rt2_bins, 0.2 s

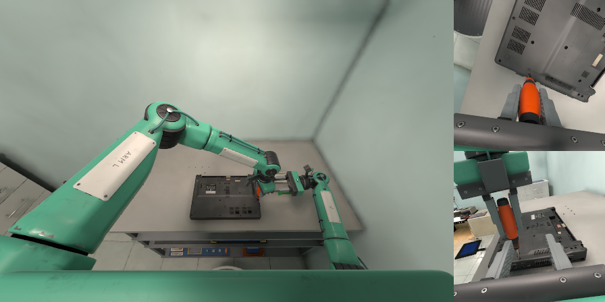R 525 -229 119, -1 99 -12, 100 1 0, 50. L 486 -155 121, 0 0 -100, 96 26 0, 26. Base. Head 0 46. Camera 135 -2 758, 69 0 -72, 0 -100 0

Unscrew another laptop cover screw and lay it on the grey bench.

0 128 128 128 128 128 128 139 127 128 128 130 127 219 255 128 128 128 128 128
